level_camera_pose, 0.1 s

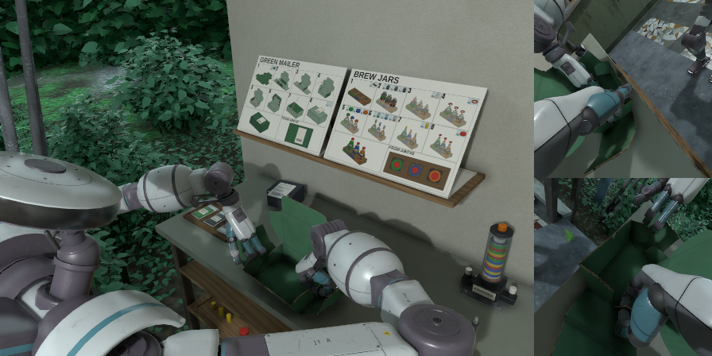R 102 899 952, 32 95 -5, -64 26 72, 0, tips 25 43 133, 29 65 135, 9 57 78. L -139 828 1109, -6 94 33, -66 -29 69, 0, tips 83 -118 99, 33 -100 130, 6 -103 136. Camera 918, -3 46 89, 100 7 0
R526725488532595495436526572000t500500500i500500500m500500500 L465707527494594533434471569000t500500500i500500500m500500500

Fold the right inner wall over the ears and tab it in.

R526725488532595494436526572000t503509496i501493496m500500501 L466709528493594533434471569000m501498501
